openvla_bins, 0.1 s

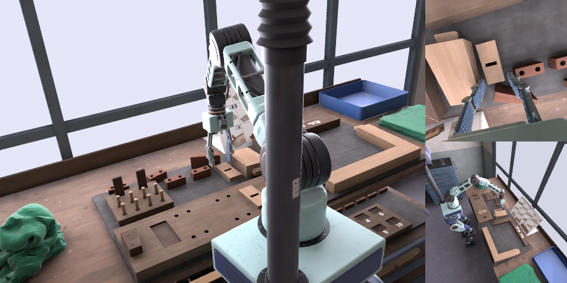R 30 62 1429, 8 90 42, -87 27 -42, 62. Base. Camera 731, -7 -90 -43

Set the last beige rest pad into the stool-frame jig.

128 135 131 128 128 128 115 128 128 128
